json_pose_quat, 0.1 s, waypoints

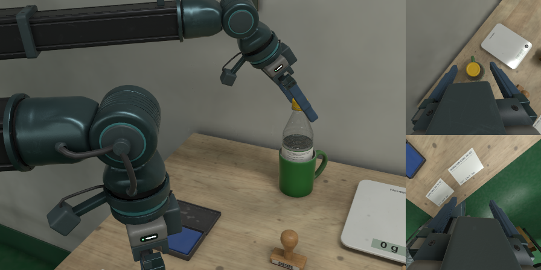R 644 -343 170, 0 0 -100, 0 -100 0, 80. L 1018 -27 208, 55 -2 -84, -5 -100 0, 79. Camera 614 -723 610, 23 83 -50, 95 -30 -6
{"right": {"position": [0.644, -0.343, 0.170], "rotation": [0.000, -1.000, 0.000, 0.001], "gripper": 0.080}, "left": {"position": [1.018, -0.027, 0.208], "rotation": [0.006, 0.958, -0.023, 0.285], "gripper": 0.079}}

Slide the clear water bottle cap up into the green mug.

{"left": {"position": [1.007, -0.027, 0.208], "rotation": [0.006, 0.958, -0.022, 0.284], "gripper": 0.080}}
